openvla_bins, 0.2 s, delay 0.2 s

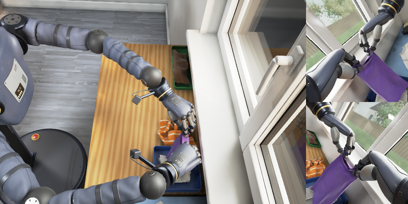R 112 173 921, 28 21 94, 66 -75 -3, 0, tips 15 43 125, 21 54 127, 3 50 126, -13 47 122, -28 49 110. L 109 103 973, 28 83 49, -68 -19 71, 0, tips 15 -48 122, 23 -58 127, 4 -57 127, -12 -46 121, -27 -50 109. Base. Camera 1846, 5 -59 -80

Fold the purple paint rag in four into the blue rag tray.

128 129 129 128 128 128 0 128 128 128 128 128 128 128 128 128 128 128 128 128 128 128 128 129 129 128 128 128 1 128 128 128 128 128 128 128 128 128 128 128 128 128 128 128 128 128 128
